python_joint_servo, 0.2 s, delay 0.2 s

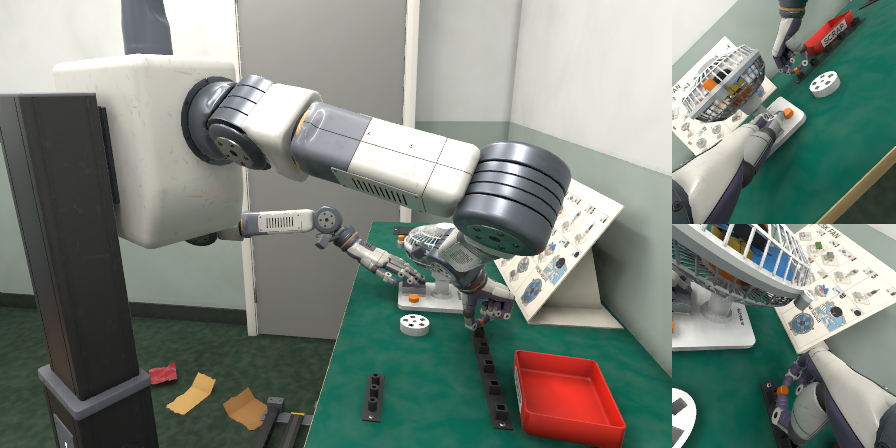R joints 42 77 -79 112 16 -46 85, 472 -402 894, 7 -3 -100, 97 -24 7, 3, tips 18 34 106, 18 57 108, 6 45 62, -10 43 56, -22 42 51. L joints 35 9 -57 80 49 -48 -23, 509 -123 872, 8 -17 -98, -34 92 -19, 31, tips 56 -104 74, 27 -143 96, 5 -155 100, -17 -146 96, -40 -122 85. Torso joints 811. Base. Camera -334 -716 1356, 72 63 -29, 65 -76 -1
right.servo_j([0.727, 1.346, -1.387, 1.954, 0.274, -0.800, 1.479])
right.gripper.move(0.003)
right.move_thumb(0.018, 0.034, 0.106)
right.move_index(0.018, 0.057, 0.108)
right.move_middle(0.006, 0.045, 0.062)
right.move_ring(-0.010, 0.043, 0.056)
right.move_little(-0.022, 0.042, 0.051)
left.servo_j([0.603, 0.149, -0.997, 1.401, 0.854, -0.841, -0.400])
left.gripper.move(0.031)
left.move_thumb(0.056, -0.104, 0.074)
left.move_index(0.027, -0.143, 0.096)
left.move_middle(0.005, -0.155, 0.100)
left.move_ring(-0.017, -0.146, 0.096)
left.move_little(-0.040, -0.122, 0.085)
torso.move(0.811)
base.move(0.000, 0.000, 0.000)

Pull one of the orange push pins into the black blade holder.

right.servo_j([0.719, 1.330, -1.388, 1.932, 0.265, -0.791, 1.482])
right.gripper.move(0.000)
right.move_thumb(0.018, 0.040, 0.103)
right.move_index(0.020, 0.050, 0.104)
right.move_ring(-0.011, 0.043, 0.056)
left.servo_j([0.627, 0.124, -1.021, 1.339, 0.836, -0.909, -0.379])
left.gripper.move(0.016)
left.move_thumb(0.056, -0.104, 0.075)
left.move_index(0.026, -0.140, 0.101)
left.move_middle(0.006, -0.125, 0.124)
left.move_ring(-0.017, -0.143, 0.099)
left.move_little(-0.040, -0.123, 0.085)
torso.move(0.810)
